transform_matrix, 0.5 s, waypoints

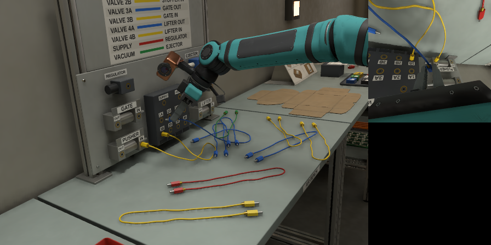R 771 378 147, 26 56 -78, -90 43 0, 14. Camera -236 702 472, 90 -31 -31, -35 -93 -7
matrix: -0.336 -0.904 0.264 0.771 -0.707 0.427 0.563 0.378 -0.622 0.003 -0.783 0.147; gripper: 0.014

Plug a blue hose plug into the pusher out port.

matrix: -0.585 -0.654 0.480 0.703 -0.507 0.756 0.413 0.503 -0.633 -0.002 -0.774 0.102; gripper: 0.000
